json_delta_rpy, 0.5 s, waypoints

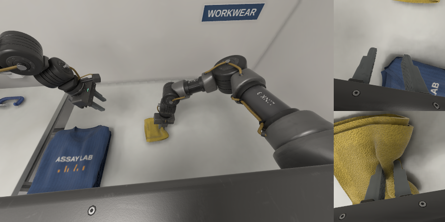R 473 -4 781, 0 18 -98, 2 -98 -18, 14. L 493 261 1012, 14 -26 -96, -99 -1 -14, 41. Base. Head -5 55. Camera 121 -6 1454, 57 -5 -82, -9 -100 0

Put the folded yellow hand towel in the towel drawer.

{"right": {"position": {"x": -1.6, "y": 4.5, "z": 9.9}, "rotation": {"roll": -0.5, "pitch": -0.1, "yaw": 0.0}, "grip": 0.06}, "left": {"position": {"x": 0.7, "y": 0.2, "z": -0.3}}, "base": {"forward": 0.2, "left": 0.0, "turn_left": 0.0}, "head": {"pan": 0.2, "tilt": -0.1}}
